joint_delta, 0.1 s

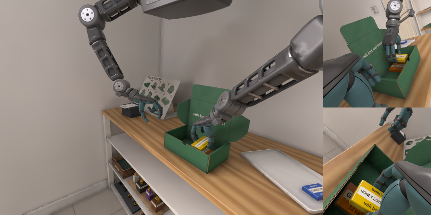R joints -35 43 -50 104 21 -15 -50, 32 -117 856, 16 0 -99, 3 100 0, 47, tips 15 15 124, 24 77 125, 6 78 125, -10 43 55. L joints -62 36 -31 97 -4 26 -1, -47 124 909, 11 -36 -93, -66 67 -34, 47, tips 15 -16 124, 23 -78 125, 6 -78 125, -10 -40 66. Torso joints 721. Base. Camera -508 -445 1185, 65 71 -29, 74 -67 3

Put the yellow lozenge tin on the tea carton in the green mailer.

R565492445443549512497485t501513498i500492499m500493498r500499501 L500500500500500500500499t500499500i500501500m500499500r500500500
